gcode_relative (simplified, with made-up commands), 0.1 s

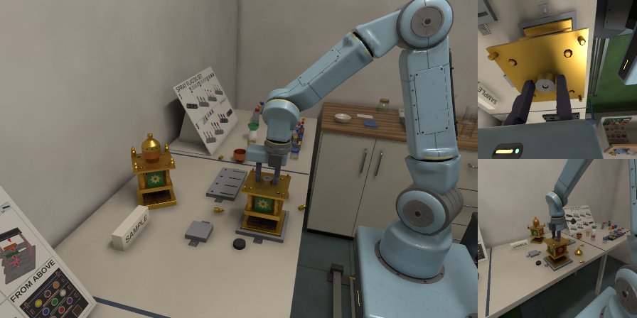R 433 -6 153, 2 0 -100, -100 -4 -2, 36. Base. Camera 347 725 590, 22 -86 -46, -96 -26 3

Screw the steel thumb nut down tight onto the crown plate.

G91 G1 X1.9 Y-2.8 Z0.1 A0.0 B0.0 C10.6 S36.1
